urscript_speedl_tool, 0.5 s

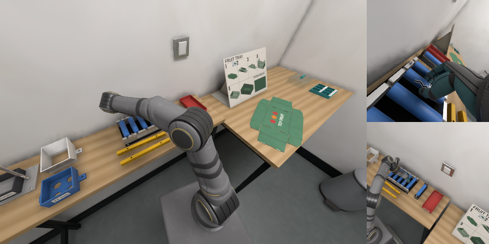R -172 438 445, -2 98 19, 84 -9 53, 19, tips 12 25 104, 17 57 105, 4 57 105. Camera 479, 0 73 68, 100 0 0

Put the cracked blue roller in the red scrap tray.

speedl(in_tool([0.007, 0.131, -0.066, 0.00, 0.00, 0.00]), a=5)
rq_move(240)
set_thumb([0.000, 0.000, 0.000])
set_index([0.000, 0.000, 0.000])
set_middle([0.000, 0.000, 0.000])
